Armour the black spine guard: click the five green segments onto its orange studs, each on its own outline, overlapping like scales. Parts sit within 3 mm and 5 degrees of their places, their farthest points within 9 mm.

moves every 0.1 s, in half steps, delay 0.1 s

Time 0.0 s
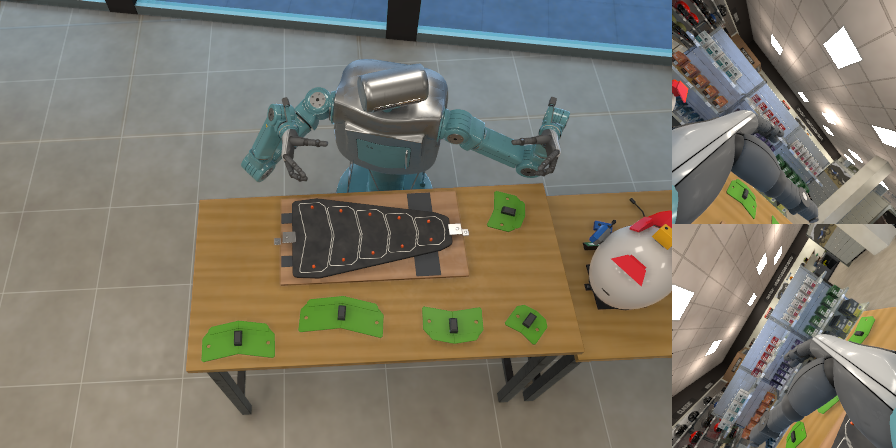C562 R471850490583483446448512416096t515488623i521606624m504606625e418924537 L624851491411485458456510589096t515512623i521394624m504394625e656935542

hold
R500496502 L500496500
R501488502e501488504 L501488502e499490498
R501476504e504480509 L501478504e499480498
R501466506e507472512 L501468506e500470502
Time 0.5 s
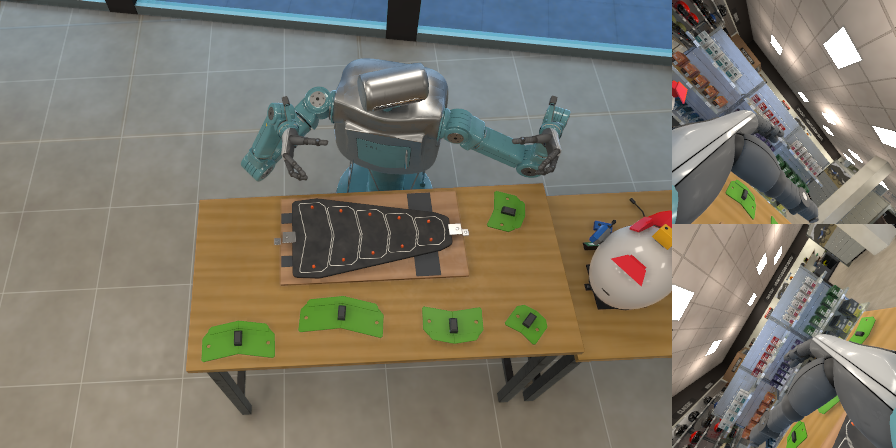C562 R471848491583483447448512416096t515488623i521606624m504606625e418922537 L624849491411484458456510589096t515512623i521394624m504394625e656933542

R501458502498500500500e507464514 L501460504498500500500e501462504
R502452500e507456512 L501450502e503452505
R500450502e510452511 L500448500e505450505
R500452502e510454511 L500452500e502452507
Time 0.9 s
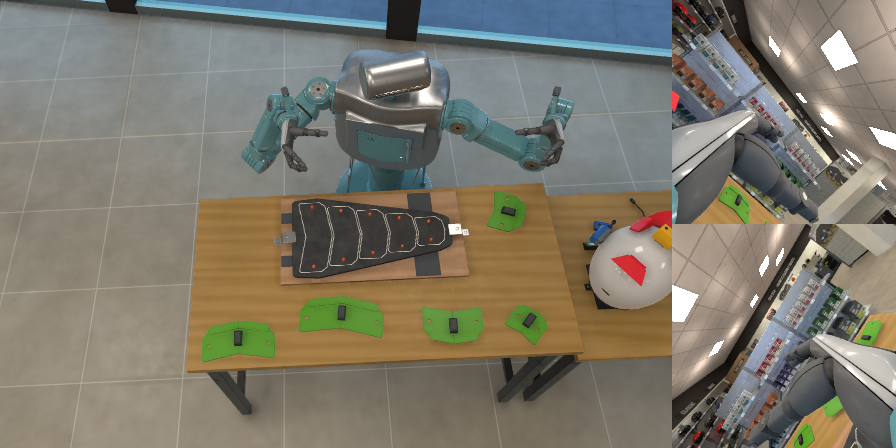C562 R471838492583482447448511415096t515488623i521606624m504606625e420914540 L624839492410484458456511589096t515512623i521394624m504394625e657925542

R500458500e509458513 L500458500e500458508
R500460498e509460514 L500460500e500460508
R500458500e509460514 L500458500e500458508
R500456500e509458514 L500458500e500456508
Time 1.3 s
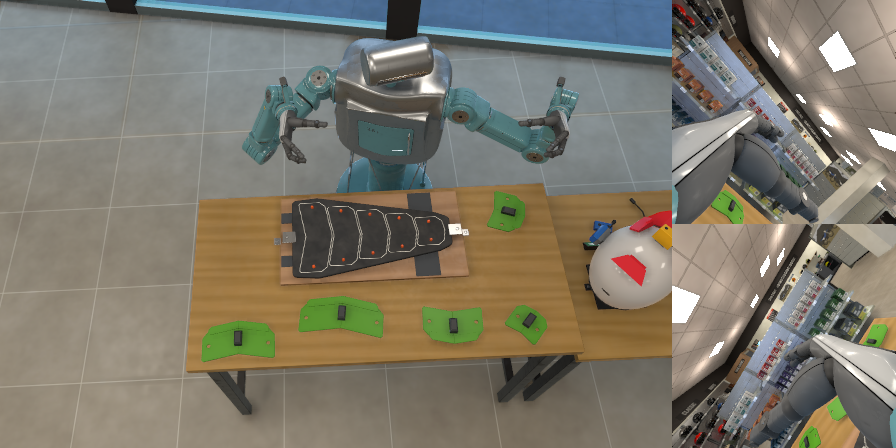C562 R471828492583482447448511415096t515488623i521606624m504606625e422905542 L624830492410484458456511589096t515512623i521394624m504394625e657915544

R500456500e509458513 L500458500e500456508
R500458500e507458512 L500456500e502456509
R498462500e507462512 L500458500e502458509
R498460500e508460510 L500460498e501458506
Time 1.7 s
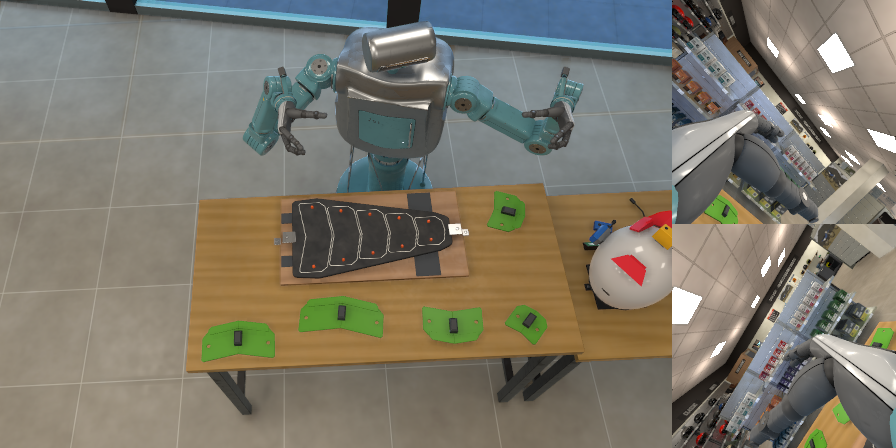C562 R471819492583482447448511415096t515488623i521606624m504606625e424896545 L624820492410484458456511589096t515512623i521394624m504394625e658905546

R500460498e508462510 L500462498e501460506
R500462498e508462510 L500462500e501460506
R500464498e508464510 L500464500e499462506
R500460500e508460508 L500460498e501460506
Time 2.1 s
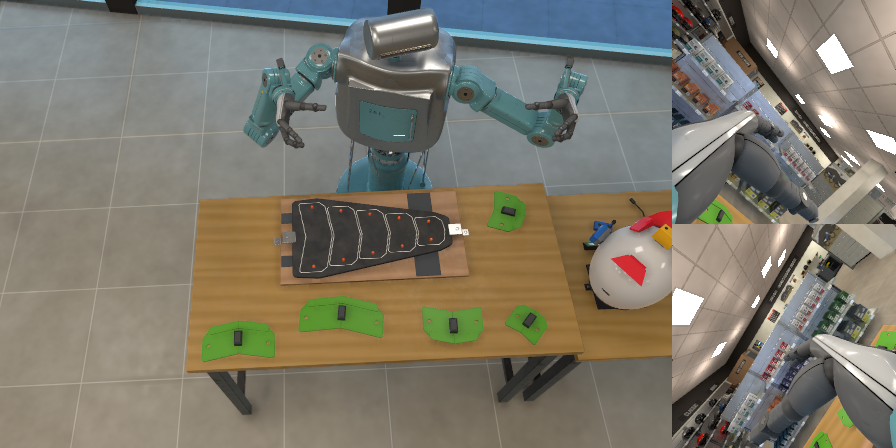C562 R471810492583482447448511415096t515488623i521606624m504606625e426888547 L624812492410484458456511589096t515512623i521394624m504394625e658896547

R499462498e508462508 L500460498e501458506
R499464498e508462508 L499462498e501460504
R500466500e508464508 L499466498e499464504
R500464498502500500500e508464508 L499466498502500500500e499462504
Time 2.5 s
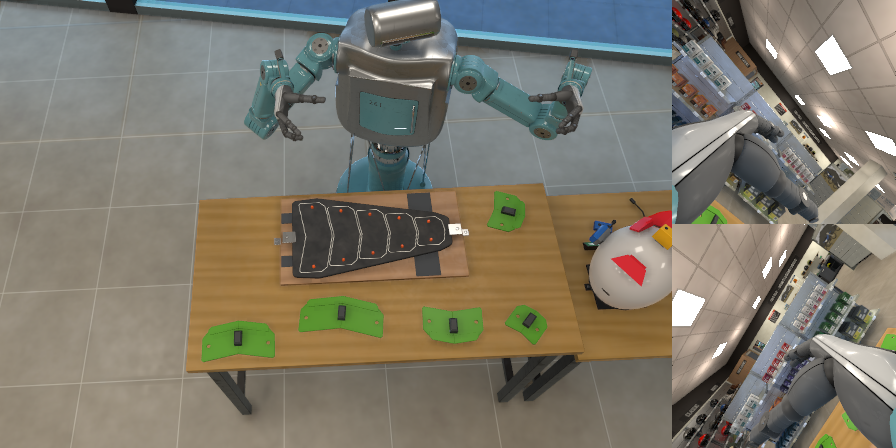C562 R471802491583482447448511415096t515488623i521606624m504606625e427879549 L624804491410484458456511589096t515512623i521394624m504394625e658887548

R499464498e508462508 L500464498e497462503
R499470498e510468511 L500468498e495466503
R499478498e508478510 L499478498e493476502
Re507488504 L499488498e494486499
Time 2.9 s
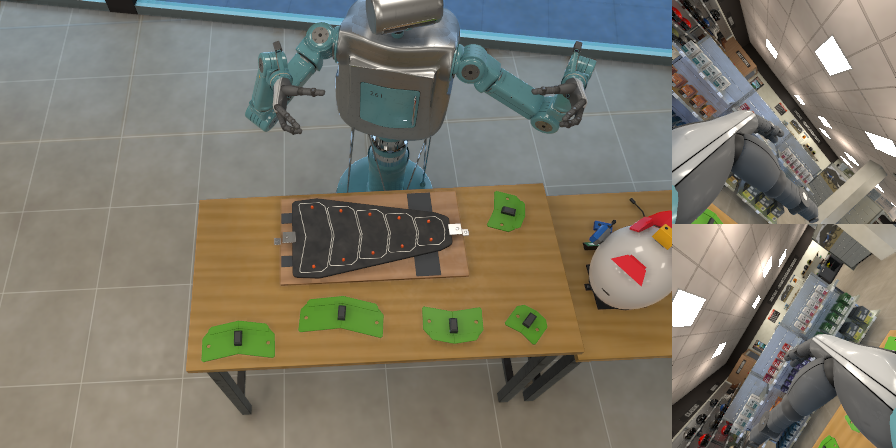C562 R471795491583483447448512415096t515488623i521606624m504606625e429872551 L624797491410484458456511589096t515512623i521394624m504394625e657880549

R500498498
L500498498
hold
hold
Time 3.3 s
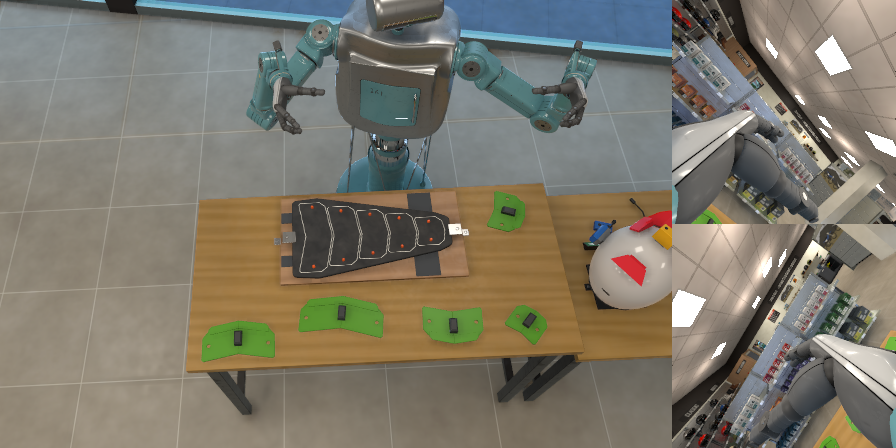C562 R471795490583483447448512415096t515488623i521606624m504606625e430871552 L624796490411485458456510589096t515512623i521394624m504394625e657878549

R500498500
B502499503
L500500500 B508498513
B516496527
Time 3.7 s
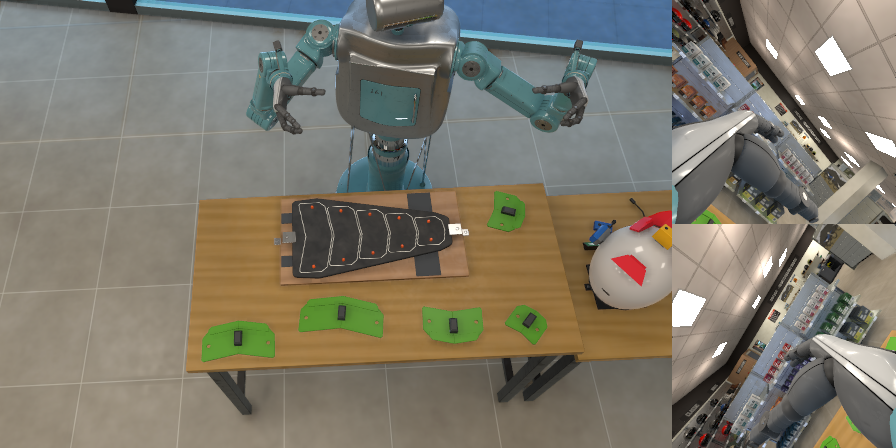C562 R471794490583483447449512415096t515488623i521606624m504606625e430871551 L625796491411484457456511589096t515512623i521394624m504394625e657878549

B525494541
B533492553
B539491562
B542490567
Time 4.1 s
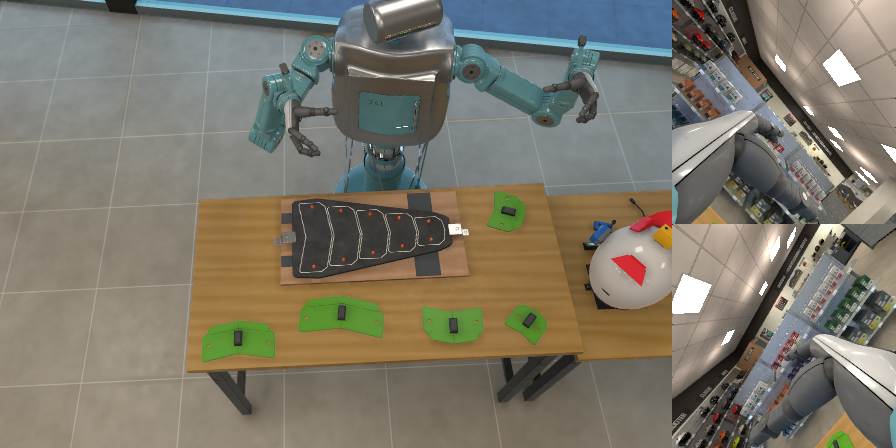C562 R483794470590483459461512409096t515488623i521606624m504606625e433871529 L634796492418484445444511582096t515512623i521394624m504394625e658878554

B543490569
B542491568
B539491563
B533492555
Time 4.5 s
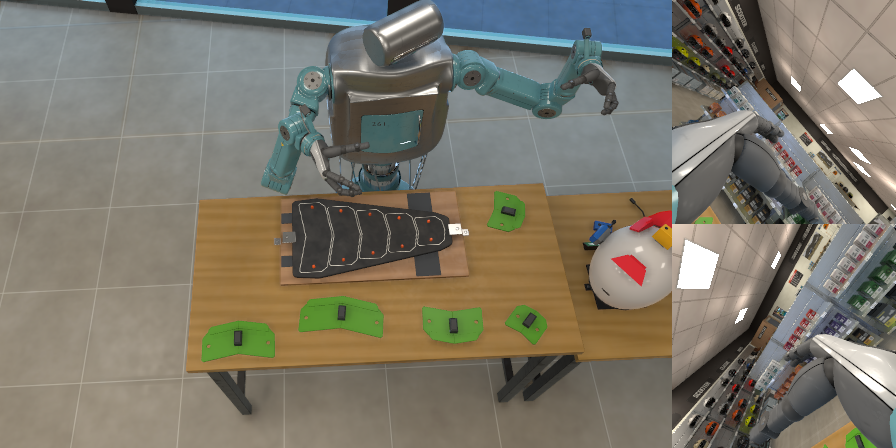C562 R505794443596483479481512403096t515488623i521606624m504606625e444871490 L648796497431485429428510568096t515512623i521394624m504394625e659878562

B526494544
B519496531
B510497516
hold
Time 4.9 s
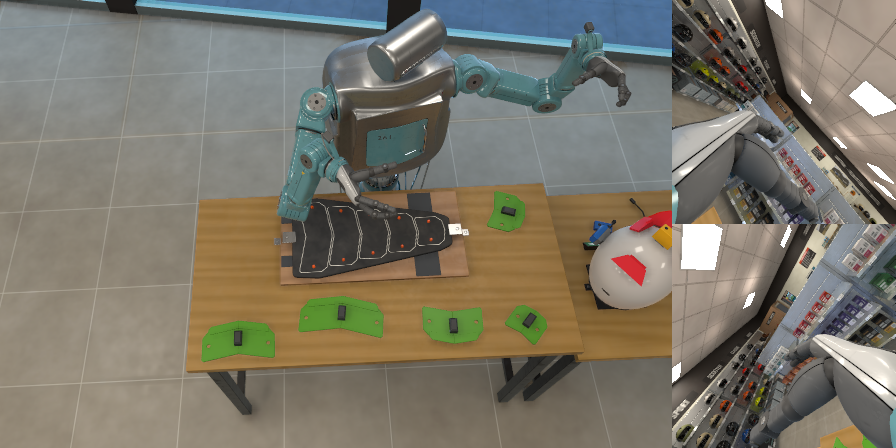C562 R521794430598483491494512401096t515488623i521606624m504606625e456871466 L657796501440485421420510559096t515512623i521394624m504394625e658878568

hold
hold
hold
hold
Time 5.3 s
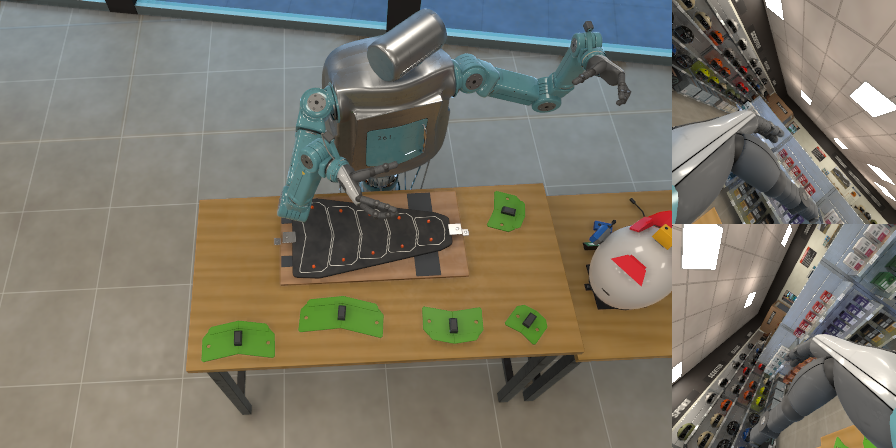C562 R521794430598483491493512401096t515488623i521606624m504606625e456871465 L656796502440484421420511559096t515512623i521394624m504394625e658878568

hold
hold
hold
hold
E491508
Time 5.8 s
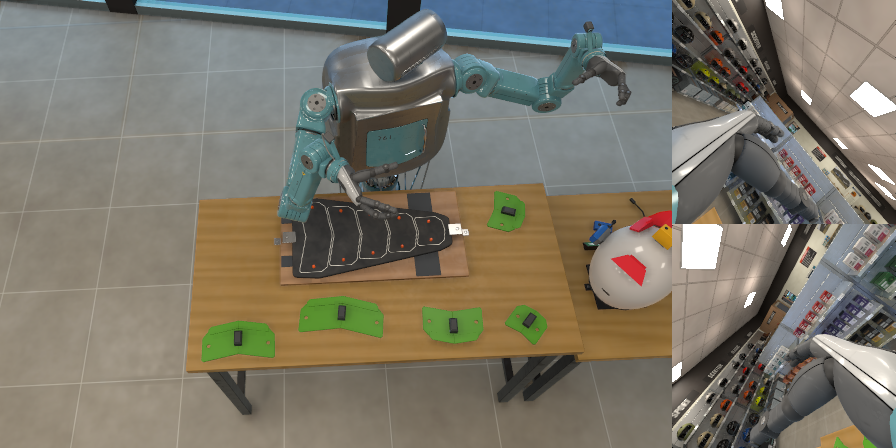C562 R521794430598483491493512401096t515488623i521606624m504606625e456871465 L656796502440484421420510559096t515512623i521394624m504394625e658878568

E467528
E436556
E410578
E400586
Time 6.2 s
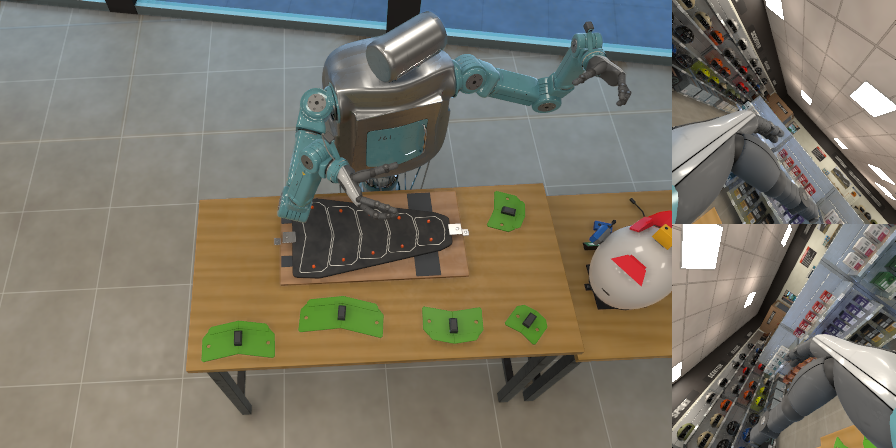C562 R521794430598483491493512401096t515488623i521606624m504606625e456871465 L656796502440484421420510559096t515512623i521394624m504394625e658878568

E412576
E442550
hold
hold
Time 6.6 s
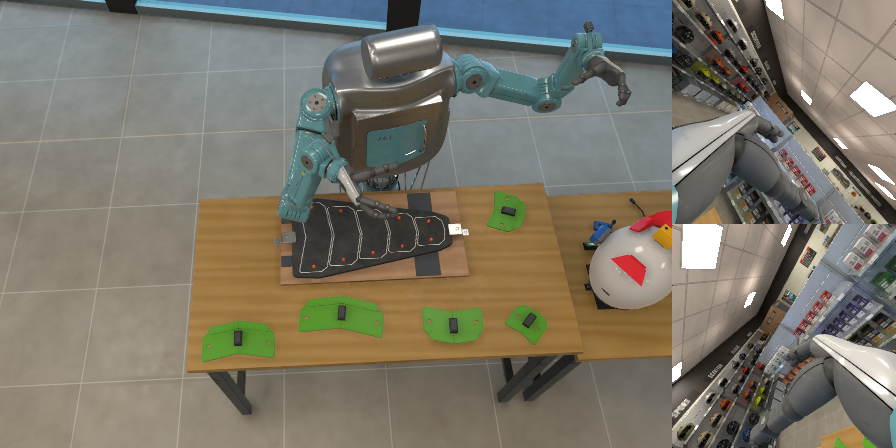C562 R521794430598483491494512401096t515488623i521606624m504606625e456871465 L656796502440484421420510559096t515512623i521394624m504394625e658878568

hold
hold
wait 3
Li499500500m500505500
Li497500500m500529496
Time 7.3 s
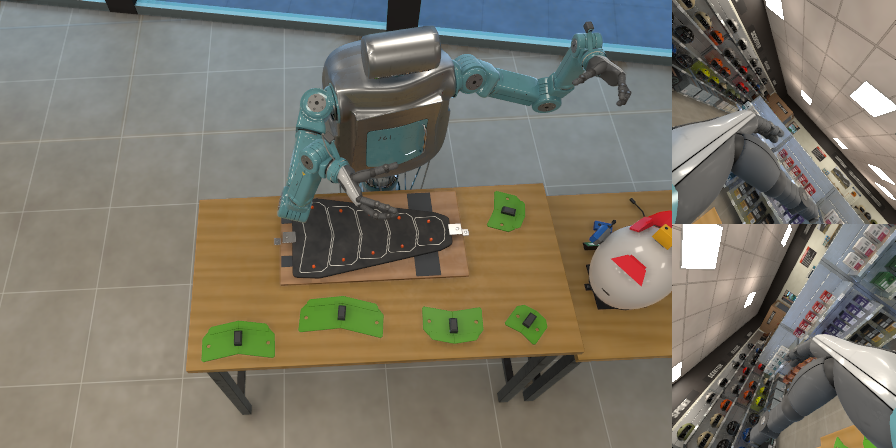C562 R521794430598483491494512401096t515488623i521606624m504606625e456871465 L656796502440484421420510559096t515512623i521394624m504394625e658878568

Li495500500m501554477
Li495500500m502554460
Lm502534454
Lm501512469
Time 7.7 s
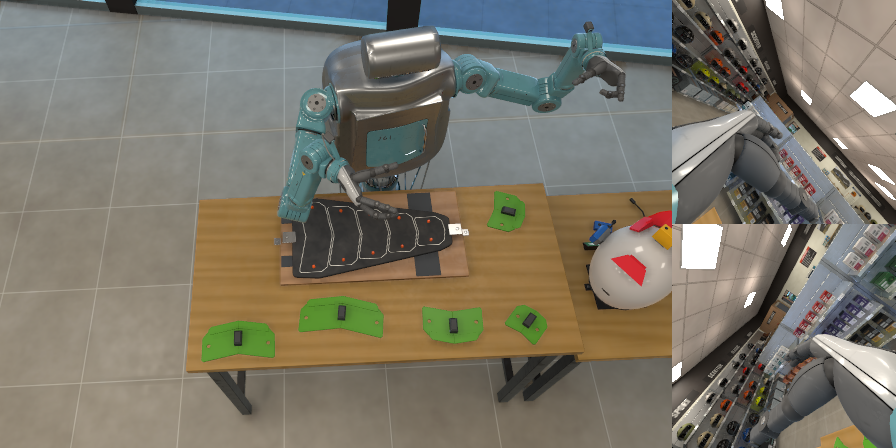C562 R521794430598483491494512401096t515488623i521606624m504606625e456871465 L656796502440484421420510559074t515512623i516395624m505450597e658878568

hold
Lm500501496
hold
hold
hold
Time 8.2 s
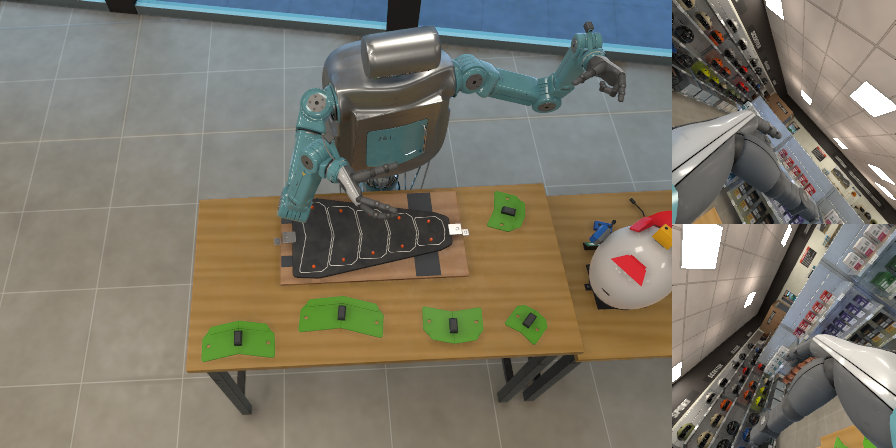C562 R521794430598483491494512401096t515488623i521606624m504606625e456871465 L656796502440484421420510559072t515512623i515395624m506457575e658878568

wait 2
Ri499500500m500490500
Ri497500500m500466493
Ri495500500m501445471
Ri495500500m502449457
Rm502470460
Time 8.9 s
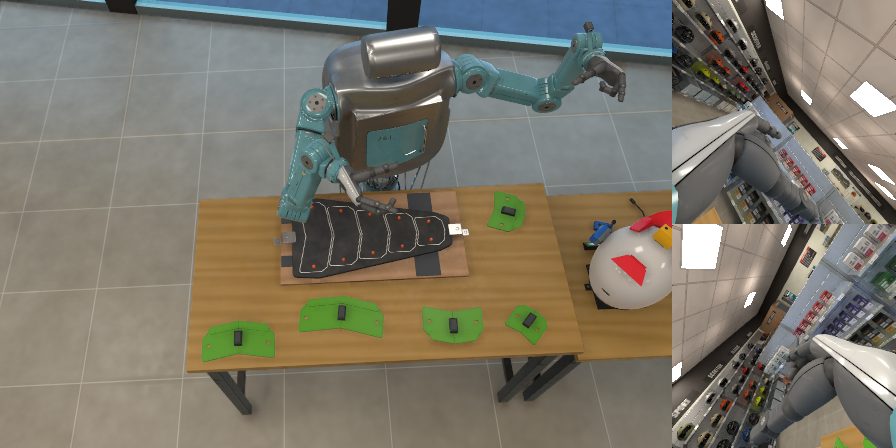C562 R521794430598483491494512401080t515488623i518605624m504562610e456871465 L656796502440484421420510559072t515512623i515395624m506457575e658878568

hold
hold
Rm500500494
hold
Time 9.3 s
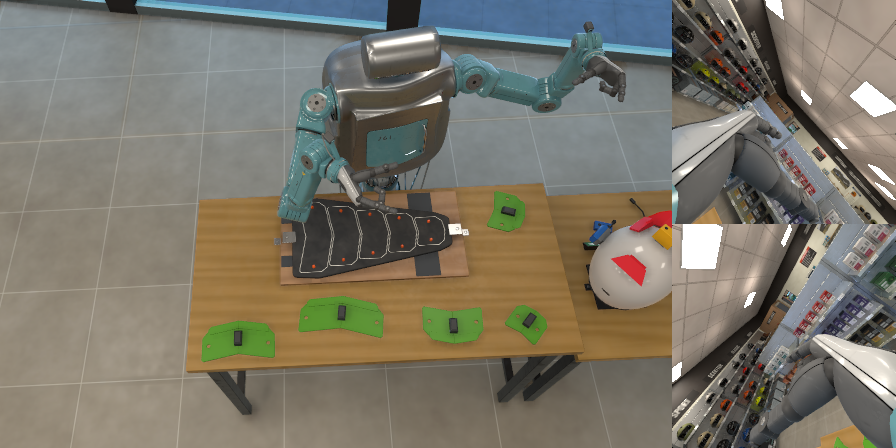C562 R521794430598483491494512401071t515488623i515605624m506543578e456871465 L656796502440484421420510559072t515512623i515395624m506457575e658878568

hold
hold
hold
R494524491492502511500t500504501i500490501 L491522484497502504500t500496501i500510501
R487548483484504524500t500510502i500485502 L479546468497504508500t500490502i500515502
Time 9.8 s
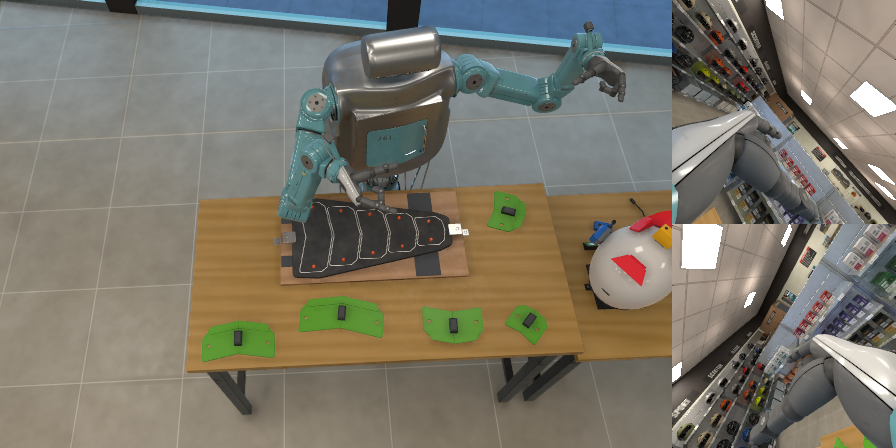C562 R521795430598483491493511401072t515488623i515605624m506544574e456871465 L656796501440484421420511559072t515512623i515395624m506457575e658878568

R480570476477504537500t500511501i500484501 L468566452496508510500t500489501i500516501
R476584475474504544500t500513500i500487500 L463578443498508510500t500487500i500513500
R474592477472504546500t500511500i500488500 L464584441501508508500t500490500i500512500
R473592481471502548500t500511500i500489500 L464586439503510505500t500489500i500511500
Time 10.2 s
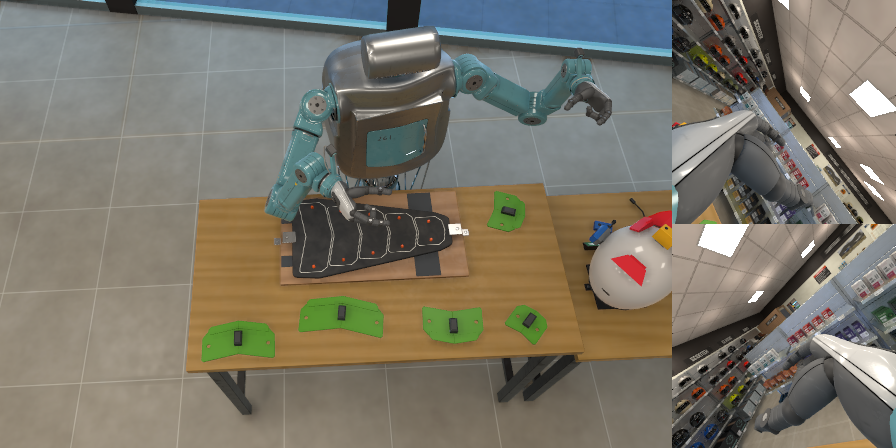C562 R516812425599509489489491401049t515501624i515586625m506544574e447876470 L649811491438478425422506563048t515499624i515414625m506457574e651891565

R470592485473500548500t500512500i500495500 L464584437506508503500t500488500i500505500
R468592486473498548500t500501500i500499500 L466584437510506502500t500498500i500501500
R467590490473496548500t500509500i500490499m500500499 L468584438512506500500t500491500i500510499m500500499
R465588494473494548500t499500500i500498500m500499500 L473582436515506497500t499500500i500502500m500500499
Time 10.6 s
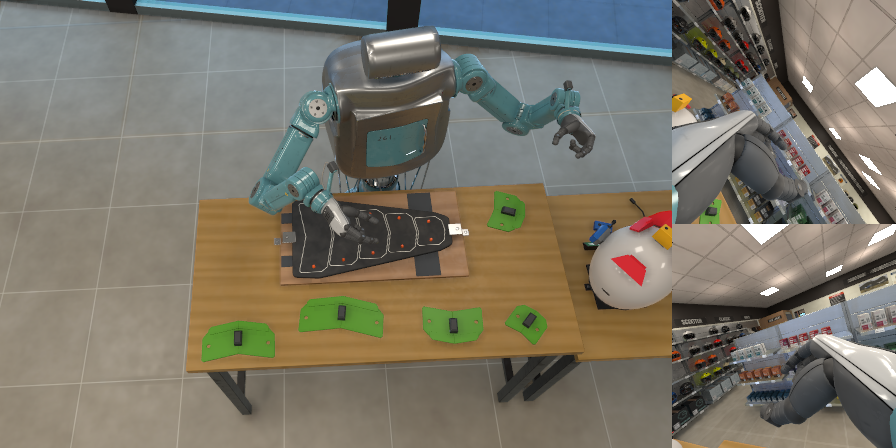C562 R509833421590540484497468405036t515511625i515579625m506544574e435881479 L641829477434480427426501567035t515489625i515421625m506457574e641902563

R464586496473492548500t500503500 L475582435517504495500t500497500m500499500
R464584498473490548500t500503499i500499500 L477582435519502493500t500497499i500501500m500500501
R461582501475490548500i500502500 L479580433520502489500i500498500
R459580503475488548500t500502500m500501500 L482580432521500485500t500498500
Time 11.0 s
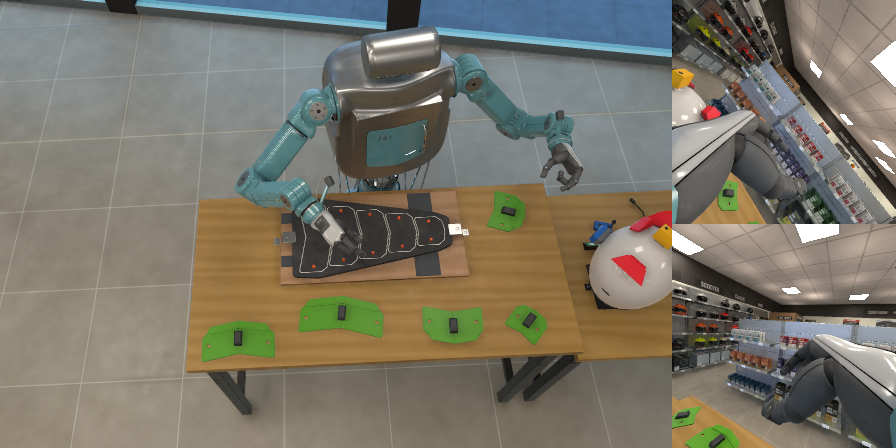C562 R501853420572566478517452414029t515515624i515575625m506543574e424882489 L636847463431492428428496569029t515485624i515425625m506456574e637905562

R459578505475486548500 L486580430523498484500
R458576507475484548500 L488578429523498484500
R458572509478482547500 L490578429524498482500
R457570511478480547500 L490578429526498480500
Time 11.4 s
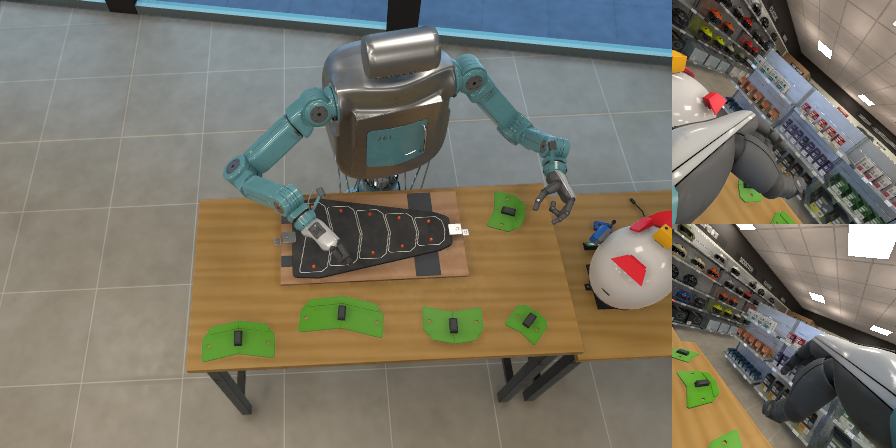C562 R491870421548583470544448427030t515516624i515577625m506544574e415879498 L633865448432513428427493568029t515484624i515423625m506457575e637905556

R457566511478480547500 L492576428526498478500
R457562513478478545500 L497574424525496476500
R457560515478476545500e476476532 L499576425525496476500
R456556517478474545500e478476531 L499574425527498476500
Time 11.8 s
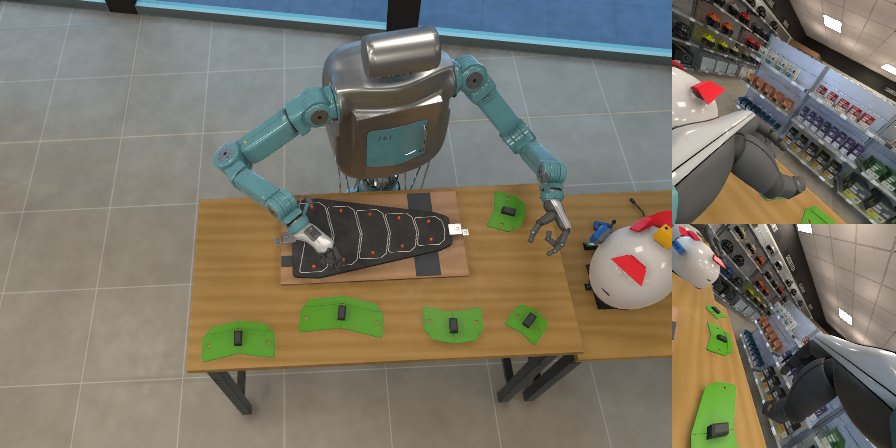C562 R481885423524589461570457444030t515516624i515577625m506544574e408874506 L632883432437537431425493565029t515484624i515423625m506457575e637902545

R458552517478474543500 L501574423527498474500
R458550517480472543500 L501574423525498472500
R463544516483472540500 L501572423523500472500
R467536514484476534500 L503570425523502474500
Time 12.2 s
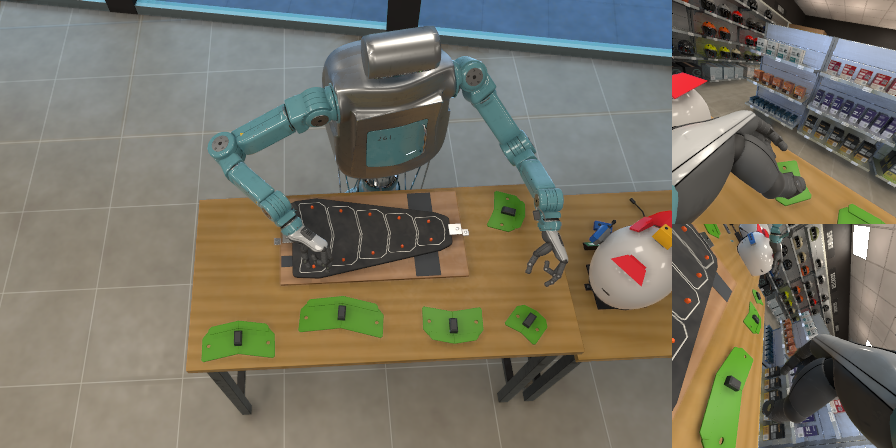C562 R471896427504586450591476466030t515516624i515577625m506544574e403869513 L632900416447561441423495564029t515484624i515423625m506457575e634897530

R476526512487482526500 L504562434521502475500
R484518507493486517500 L502552443518500479500
R491508505496492510500 L501538460513500484500
L501524472508502489500
